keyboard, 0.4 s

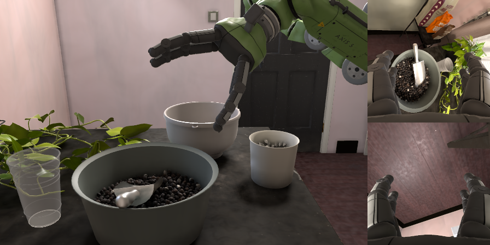R 275 237 1395, 0 100 0, -46 0 -89, 126, tips 18 -74 147, 18 74 147, -18 74 147, -18 -74 147. L 6 119 524, -74 54 -40, -67 -63 40, 126, tips 18 74 147, 18 -74 147, -18 -74 147, -18 74 147. Camera 1318, -1 32 95, 100 2 0

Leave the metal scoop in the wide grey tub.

esc
